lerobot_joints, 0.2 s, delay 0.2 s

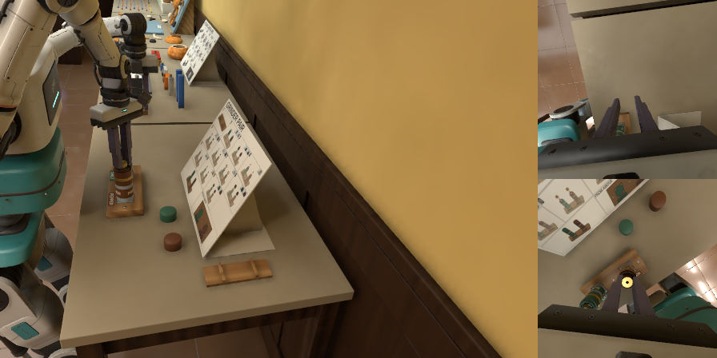R joints 152 -2 -127 120 -31 45 119, 284 -4 146, 0 0 -100, -72 -69 0, 23. L joints 102 72 -81 126 -75 104 -32, 339 300 183, 0 0 -100, 100 2 0, 34. Torso joints 362. Base. Camera 320 -1003 693, 31 80 -51, 95 -30 11
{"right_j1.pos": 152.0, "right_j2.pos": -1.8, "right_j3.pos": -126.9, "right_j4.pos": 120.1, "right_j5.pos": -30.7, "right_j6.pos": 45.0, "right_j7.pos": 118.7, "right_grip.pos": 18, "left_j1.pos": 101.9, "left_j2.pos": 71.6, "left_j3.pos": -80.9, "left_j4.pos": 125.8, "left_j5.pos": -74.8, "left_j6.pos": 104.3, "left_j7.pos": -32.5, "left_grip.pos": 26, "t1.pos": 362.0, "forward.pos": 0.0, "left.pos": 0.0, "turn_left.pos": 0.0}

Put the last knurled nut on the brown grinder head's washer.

{"right_j1.pos": 156.4, "right_j2.pos": -5.4, "right_j3.pos": -130.3, "right_j4.pos": 120.3, "right_j5.pos": -21.9, "right_j6.pos": 42.2, "right_j7.pos": 147.8, "right_grip.pos": 29, "left_j1.pos": 101.8, "left_j2.pos": 71.5, "left_j3.pos": -80.9, "left_j4.pos": 125.8, "left_j5.pos": -74.9, "left_j6.pos": 104.2, "left_j7.pos": -32.4, "left_grip.pos": 26, "t1.pos": 362.2, "forward.pos": 0.0, "left.pos": -0.1, "turn_left.pos": 0.0}
